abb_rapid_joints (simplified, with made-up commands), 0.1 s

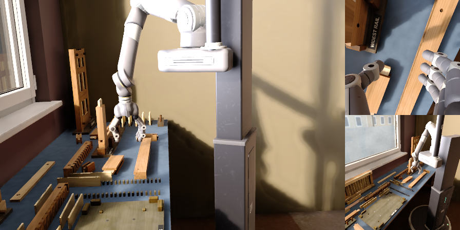R joints 33 68 31 128 74 -45 72, 424 -35 99, 7 -14 -99, -78 -62 3, 80, tips 0 -53 176, 30 50 178, 0 51 178, -30 50 178. Torso joints 979. Base. Camera -411 1313 529, 40 -89 -21, -92 -40 -4
MoveAbsJ [33.0,68.0,30.5,127.5,74.5,-45.3,72.2], v10, fine, tool0;
g_MoveTo 79.8;
Set_thumb [0.0,-52.5,175.8];
Set_index [30.3,50.2,178.3];
Set_middle [0.0,50.6,178.4];
Set_ring [-30.3,50.2,178.2];
Set_torso [979.5];
Set_base [0.0,0.0,0.0];

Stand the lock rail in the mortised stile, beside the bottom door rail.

MoveAbsJ [29.4,69.2,33.2,124.6,84.0,-42.9,72.0], v300, fine, tool0;
g_MoveTo 80.8;
Set_thumb [0.0,-53.6,175.7];
Set_index [30.3,50.2,178.4];
Set_middle [0.0,50.9,178.4];
Set_ring [-30.3,50.5,178.2];
